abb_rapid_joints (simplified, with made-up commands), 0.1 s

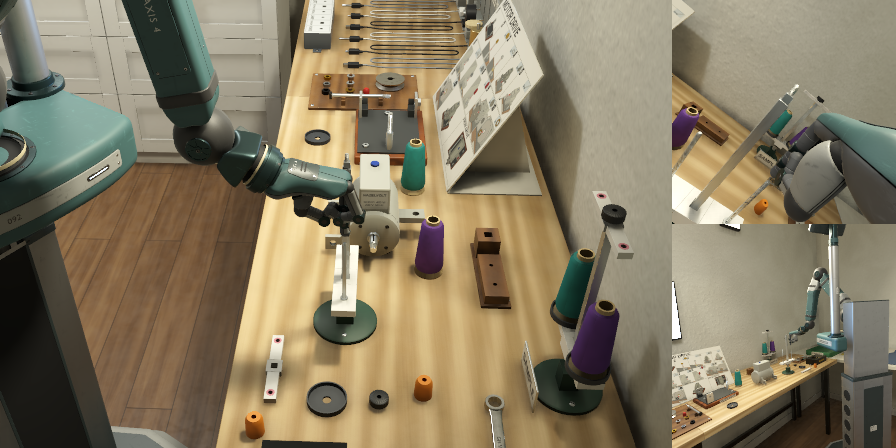R joints -33 28 141 -45 5, 450 272 227, 25 22 -94, 83 45 33, 0, tips 21 44 81, 18 47 124, 6 44 75. Torso joints 762. Base. Camera 914 -401 848, -46 65 -60, 81 58 0
MoveAbsJ [-32.7,28.4,140.6,-45.2,4.6], v10, fine, tool0;
g_MoveTo 0.0;
Set_thumb [21.2,43.8,80.5];
Set_index [17.6,46.5,124.1];
Set_middle [6.2,43.7,74.6];
Set_torso [761.7];
Set_base [0.0,0.0,0.0];

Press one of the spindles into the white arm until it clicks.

MoveAbsJ [-32.6,28.6,140.5,-45.3,4.6], v10, fine, tool0;
Set_thumb [21.1,43.7,80.8];
Set_index [17.4,47.7,124.9];
Set_middle [6.4,44.0,74.9];
Set_base [0.2,0.0,0.0];
